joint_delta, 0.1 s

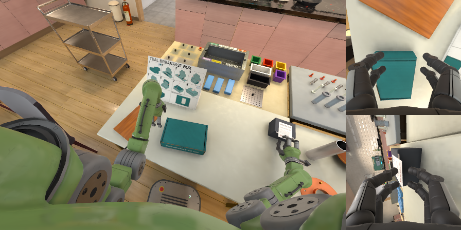R joints 57 -3 34 41 92 -48 98, 526 -579 857, 91 -22 -34, -33 8 -94, 21, tips 18 -19 146, 18 18 146, -18 17 147, -18 -18 147. L joints -2 -14 51 80 62 -148 -118, 477 176 939, 7 -3 -100, 100 0 7, 84, tips 18 50 147, 18 -50 147, -18 -50 147, -18 49 147. Torso joints 777. Base. Camera 100 13 1609, 52 11 -85, 21 -98 0

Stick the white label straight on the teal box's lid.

R488530483482503515491488t500504499i500494499m500494498r500506499 L500499500500500500500501t500500500i500500500m500500500r500500500 B500500500
